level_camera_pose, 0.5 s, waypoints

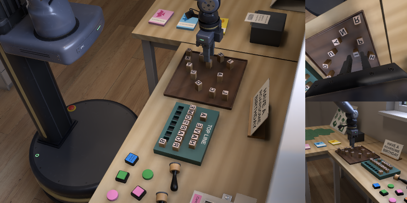R 118 810 990, 1 100 0, 48 -1 88, 28. Base. Camera 869, -7 72 69, 99 10 0
R529703498501600500548499588028 B500500500

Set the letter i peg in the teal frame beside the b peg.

R530708498
